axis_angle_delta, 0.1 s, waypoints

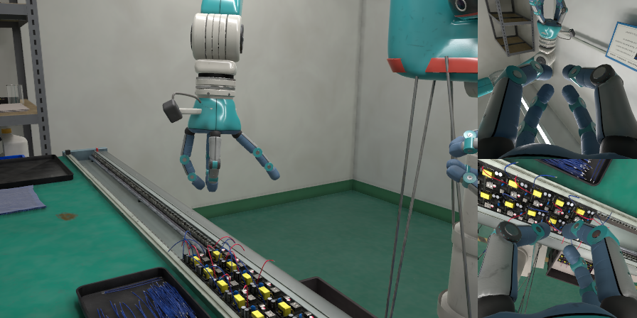R 551 -216 167, 10 3 -99, -55 -83 -8, 25, tips 0 -19 122, 16 0 123, 0 19 123, -97 0 107. L 428 94 236, 42 -91 3, 61 25 -76, 18, tips 0 17 123, 17 0 123, 0 -15 123, -17 0 123. Camera 943 304 348, -64 -74 -22, -76 65 0

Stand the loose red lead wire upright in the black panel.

right position: 0.0 0.1 0.0; gripper: 3.4; thumb: 0.0 -0.8 0.0; index: 0.4 0.0 0.0; middle: 0.0 0.3 -0.1; ring: 0.0 0.0 0.0
left position: 0.0 0.0 0.0; rotation: 0.26 -0.27 -0.93 0.4; gripper: 1.9; thumb: 0.0 0.0 0.0; index: 0.0 0.0 0.0; middle: 0.0 0.0 0.0; ring: 0.0 0.0 0.0
